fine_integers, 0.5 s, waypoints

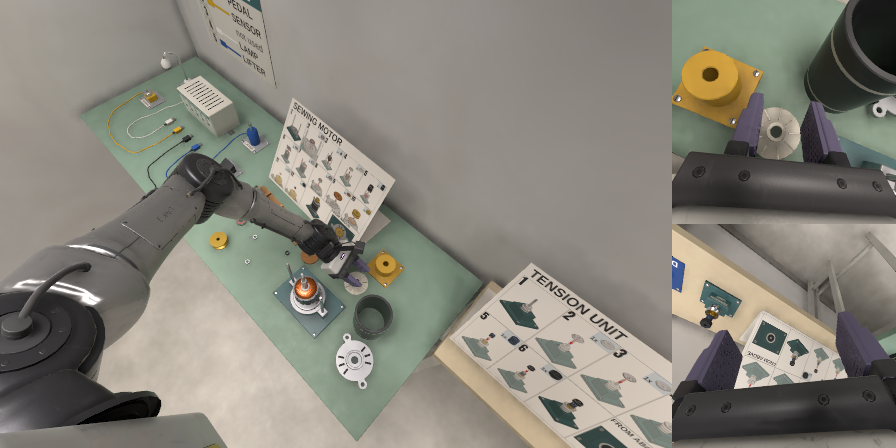R 326 -512 1108, 18 1 -98, -71 69 -13, 94. L 461 212 897, 22 -78 -59, -96 -27 0, 39. Base. Head 45 61. Camera 206 46 1731, 34 34 -88, 71 -71 0
32597,-51167,110828,-11738,27271,-980,9400,46144,21173,89658,19086,-14563,9701,3905,0,0,0,7867,10658

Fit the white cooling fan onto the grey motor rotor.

32597,-51178,110834,-11742,27272,-981,9400,46127,21282,85390,19097,-14566,9727,3905,7,-59,-4,7860,10658
